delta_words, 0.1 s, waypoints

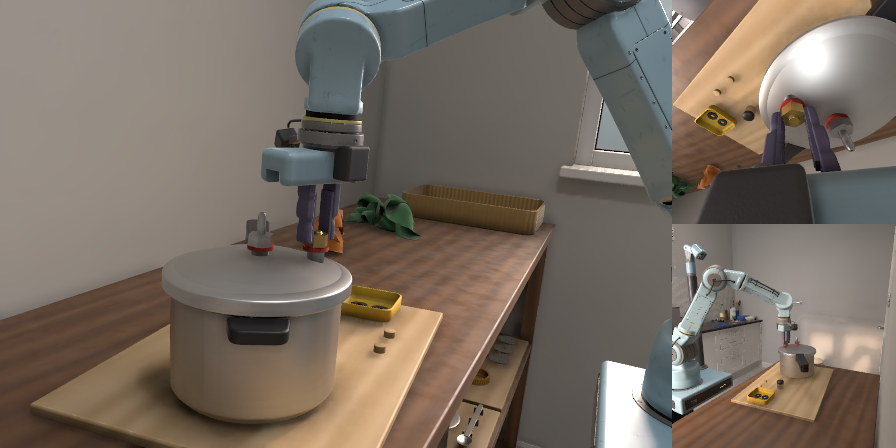R -3 143 640, -1 100 0, -69 0 -73, 20. Camera 335, 2 21 98, 100 -8 0

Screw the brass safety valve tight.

R right 4 down 1 near 5 cw 37 close 20
